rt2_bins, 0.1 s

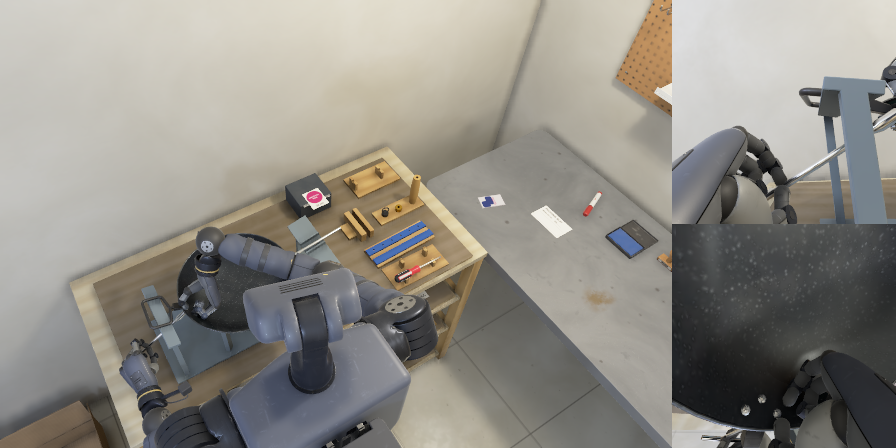R 511 123 182, -8 87 -49, -43 -47 -77, 5, tips 17 33 107, 18 62 108, 6 43 74, -10 40 66, -22 39 60. L 516 245 108, 79 -37 -50, -61 -36 -71, 0, tips 17 -41 105, 19 -56 107, 7 -45 63, -10 -43 56, -22 -41 51. Base. Camera -297 180 1478, 52 -33 -78, -51 -86 2

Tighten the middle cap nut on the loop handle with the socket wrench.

0 129 128 127 128 115 135 245 128 128 129 128 128 129 128 128 128 128 128 128 128 128 128 128 129 127 128 128 128 254 128 128 128 128 128 128 128 128 128 128 128 128 128 128 128 128 128 128
